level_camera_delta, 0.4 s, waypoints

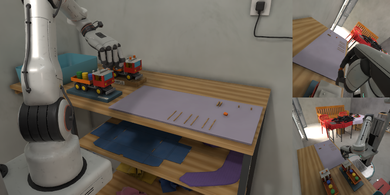R -157 314 1036, 13 99 -4, 81 -13 -58, 0, tips 24 52 154, 26 81 157, 9 64 89, -14 61 80, -31 60 72. Base. Camera 465, -1 40 92, 100 3 0

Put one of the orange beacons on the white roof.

R429495531499494501501t501504498i500496499m500499500r500500500l501500500 B500500500
